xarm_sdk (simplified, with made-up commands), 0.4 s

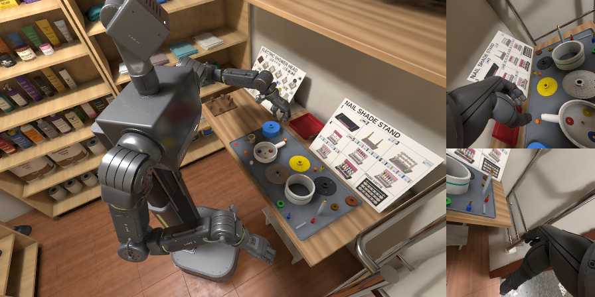R 381 -198 138, 0 0 -100, 100 0 0, 81, tips 13 -10 103, 18 89 104, 3 90 105, -11 90 102, -24 88 86. L 388 374 216, -3 0 -100, -99 17 3, 23, tips 13 -21 105, 20 -58 105, 5 -57 105, -8 -34 56, -18 -33 50. Base. Camera 415 -419 925, -26 60 -75, 96 27 -11
right.set_servo_cartesian([381.4, -198.3, 137.7, -180.0, 0.0, 90.0])
right.set_gripper_position(850)
right.move_thumb(12.6, -10.4, 103.3)
right.move_index(17.7, 89.0, 104.3)
right.move_middle(3.3, 89.6, 105.3)
right.move_ring(-10.5, 89.9, 102.2)
right.move_little(-23.7, 87.9, 85.8)
left.set_servo_cartesian([388.4, 374.0, 216.5, 178.2, -0.3, -99.6])
left.set_gripper_position(247)
left.move_thumb(12.6, -21.1, 104.6)
left.move_index(19.6, -57.5, 105.2)
left.move_middle(5.2, -56.9, 105.0)
left.move_ring(-8.4, -33.9, 55.7)
left.move_little(-18.2, -32.9, 49.8)
base.move(0.0, 0.0, 0.0)

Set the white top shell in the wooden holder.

right.set_servo_cartesian([380.6, -198.6, 137.9, -180.1, 0.0, 90.1])
right.move_thumb(12.5, -10.3, 103.3)
left.set_servo_cartesian([334.9, 317.7, 158.1, 179.8, -0.3, -116.9])
left.move_thumb(12.8, -21.1, 104.6)
left.move_index(19.7, -57.7, 105.2)
left.move_middle(5.2, -56.7, 105.2)
left.move_ring(-8.5, -33.4, 55.1)
left.move_little(-17.4, -32.6, 50.2)
base.move(0.0, 0.2, 0.0)
